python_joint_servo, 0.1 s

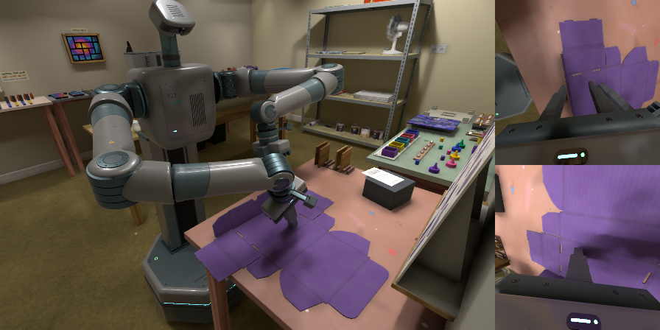R joints 80 21 -89 84 -80 66 -118, 622 43 16, -12 44 -89, -6 -90 -44, 0. L joints 96 29 -102 127 -107 82 8, 522 85 71, 28 -1 -96, 96 -2 28, 56. Torso joints 608. Base. Camera 999 -450 524, -68 58 -45, 66 75 -3
right.servo_j([1.393, 0.359, -1.552, 1.475, -1.400, 1.160, -2.064])
right.gripper.move(0.000)
left.servo_j([1.677, 0.508, -1.772, 2.209, -1.865, 1.428, 0.147])
left.gripper.move(0.056)
torso.move(0.608)
base.move(0.000, 0.000, 0.000)

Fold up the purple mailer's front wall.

right.servo_j([1.374, 0.346, -1.566, 1.450, -1.407, 1.159, -2.075])
left.servo_j([1.658, 0.502, -1.796, 2.172, -1.984, 1.418, 0.139])
left.gripper.move(0.055)
torso.move(0.607)
